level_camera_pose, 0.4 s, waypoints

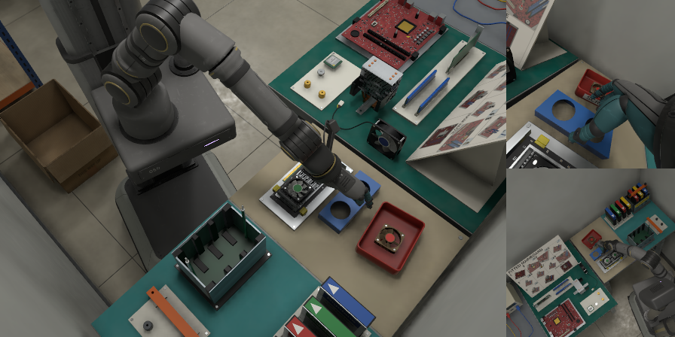R 191 868 428, 21 95 22, 72 0 -69, 50, tips 13 -4 104, 13 82 105, 6 36 62. Base. Camera 924, -3 87 49, 100 3 0
R548717357521595522572500431050t500500500i500500500m500500500 B500500500

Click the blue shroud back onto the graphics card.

R548726357521595522572500431050
